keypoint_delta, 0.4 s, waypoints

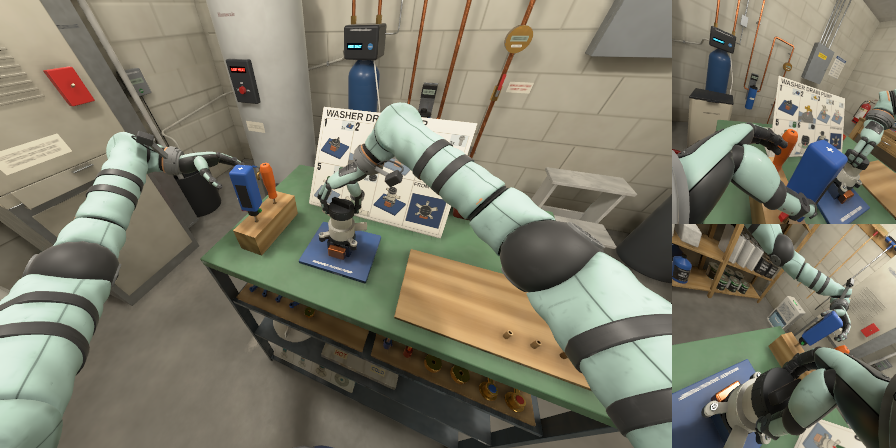R 1 335 411, -2 100 0, -99 -2 11, 51, tips 12 5 104, 20 70 105, 5 69 105. L -261 287 483, 79 43 -43, -46 -6 -89, 70, tips 13 2 105, 20 -80 105, 5 -81 105. Base. Head 10 32. Camera 478, -2 68 73, 100 3 0

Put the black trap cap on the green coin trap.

R500503499485499502515500499t501512499i499493499m500495500 L500500501498500495502501503t500500500i500499500m500500500 B500500500
